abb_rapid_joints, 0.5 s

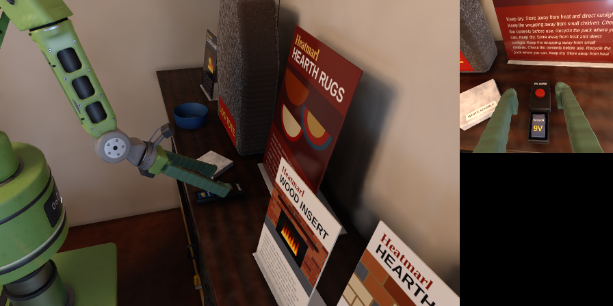R joints 28 31 133 132 41 14, 667 -137 1108, 79 14 -60, 18 -98 0, 75. Torso joints 138. Camera 503 -852 1703, 23 79 -57, 96 -27 1
MoveAbsJ [27.6,31.1,133.3,132.4,41.4,14.4], vmax, fine, tool0;
g_MoveTo 74.5;
Set_torso [138.0];

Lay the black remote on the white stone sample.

MoveAbsJ [22.2,29.7,135.6,150.0,38.8,9.2], vmax, fine, tool0;
